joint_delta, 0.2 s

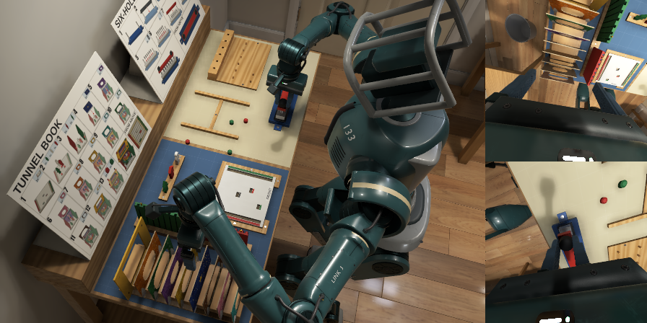R joints 54 58 -54 138 -99 106 168, 306 -213 899, 0 1 -100, 100 -10 0, 25. L joints 110 72 -82 105 -76 115 -143, 384 372 1084, -1 0 -100, 0 -100 0, 110. Torso joints 347. Base. Camera 223 770 2067, 11 -53 -84, -97 -26 4

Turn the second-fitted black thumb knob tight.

R500500500500500500500510 B500500500
